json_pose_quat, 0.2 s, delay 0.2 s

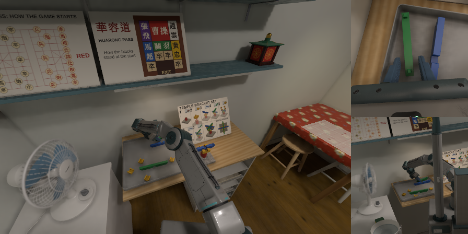R 685 329 28, 33 -43 -84, -79 -61 0, 36. Base. Camera 10 155 746, 80 5 -60, 6 -100 0
{"arm": {"position": [0.685, 0.329, 0.028], "rotation": [0.125, 0.861, -0.422, 0.254], "gripper": 0.036}, "base": [0.000, 0.000, 0.000]}

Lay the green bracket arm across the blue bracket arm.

{"arm": {"position": [0.685, 0.330, 0.028], "gripper": 0.009}}
